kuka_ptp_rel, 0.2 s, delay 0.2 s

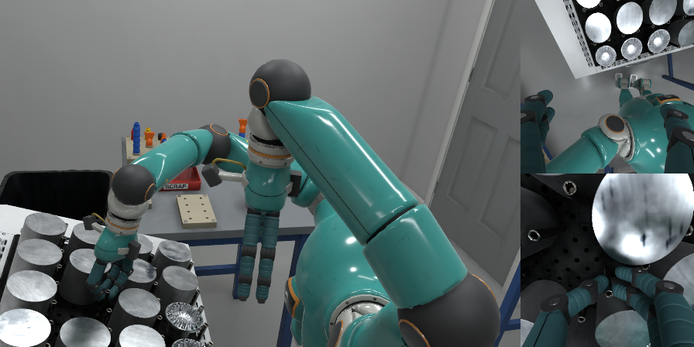R joints 135 29 -80 76 -81 85 10, 536 101 1002, 22 9 -97, -39 -91 -17, 4, tips 0 -7 144, 12 18 146, -12 11 145. L joints 42 142 33 98 -25 116 -45, 261 264 1245, 0 0 -100, 0 -100 0, 126, tips 0 75 145, 12 -74 147, -12 -74 147. Torso joints 384. Base. Camera 276 811 1630, -1 -90 -43, -99 -5 12

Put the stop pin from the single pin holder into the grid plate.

R: PTP_REL {A1 0.03, A2 0.03, A3 0.01, A4 0.08, A5 0.01, A6 0.01, A7 0.06}
R: GRIP(5.1)
R: SET_thumb({thumb_x 0.0, thumb_y -5.0, thumb_z 2.1})
R: SET_index({index_x 0.0, index_y 1.4, index_z 0.8})
R: SET_middle({middle_x 0.0, middle_y 8.8, middle_z 3.4})
L: PTP_REL {A1 0.06, A2 -0.01, A3 0.01, A4 0.02, A5 0.03, A6 0.03, A7 0.04}
